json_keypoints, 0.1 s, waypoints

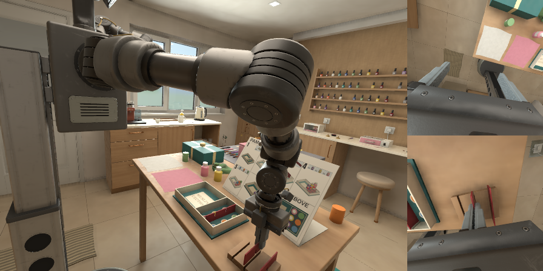R 397 -538 61, 0 1 -100, 9 -100 -1, 2. L 428 428 468, 0 0 -100, 0 -100 0, 110. Base. Camera -28 -772 466, 60 76 -22, 79 -60 8
{"right": {"points": [396.7, -538.2, 180.9, 395.8, -526.5, 60.9, 397.7, -548.6, 60.8]}, "left": {"points": [428.3, 427.7, 587.7, 428.2, 362.8, 467.7, 428.2, 492.8, 467.7]}, "base": [0.0, 0.0, 0.000]}

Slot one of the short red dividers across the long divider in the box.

{"right": {"points": [403.8, -512.7, 210.8, 400.8, -503.2, 90.8, 405.9, -522.5, 90.8]}, "left": {"points": [428.5, 427.9, 587.7, 428.5, 362.8, 467.7, 428.5, 492.8, 467.7]}}
